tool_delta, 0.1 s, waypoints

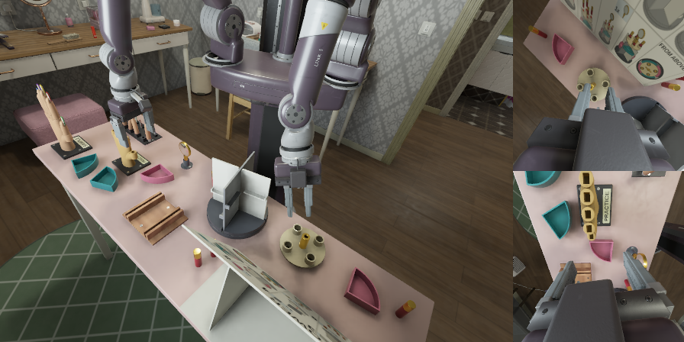R -322 453 648, 0 100 0, 49 -1 87, 89. L 137 436 375, 18 93 -32, -97 22 7, 30. Base. Camera 618, 6 66 75, 100 -9 0

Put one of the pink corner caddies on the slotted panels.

R478495530500500482439 L521446552502491493500 B500500500
